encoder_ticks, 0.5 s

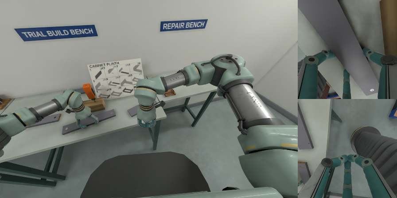R joints 97 16 -102 117 -117 93 77, 383 -13 150, 0 0 -100, -100 6 0, 0, tips 0 -7 146, 7 5 147, -6 5 147. L joints 67 55 -83 87 -131 93 28, 506 378 15, 0 0 -100, 93 38 0, 71, tips 0 50 147, 34 -22 146, -33 -22 146. Torso joints 444. Base. Camera 108 -3 622, 70 -5 -71, -7 -100 0
3151,2227,885,3385,716,3106,2921,0,0,-7,146,7,5,147,-6,5,147,2811,2670,1103,3038,560,3101,2363,71,0,50,147,34,-22,146,-33,-22,146,444,0,0,2048

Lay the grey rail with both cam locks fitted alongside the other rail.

3151,2227,885,3386,715,3106,2922,0,0,-4,145,2,2,145,-1,2,144,2847,2725,1111,3113,541,3116,2373,56,0,33,144,32,-9,144,-31,-9,144,444,0,0,2048
